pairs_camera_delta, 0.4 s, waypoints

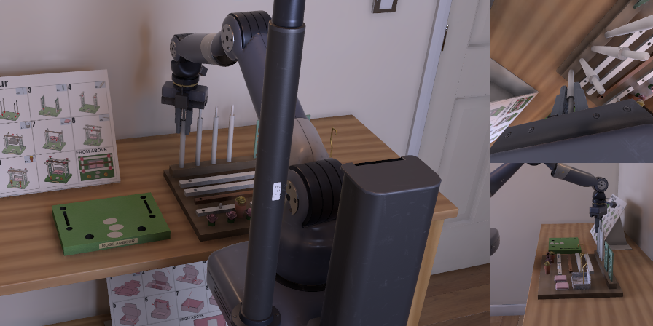R -161 -90 1904, -8 87 48, 99 14 -9, 13. Base. Camera 1021, 8 -87 -49

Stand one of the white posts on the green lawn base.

position x=+1 y=-51 z=-35 rotation rx=+0.1 ry=-0.7 rz=-0.3 grip=-4 | base forward=+0 left=+0 turn_left=+0.0
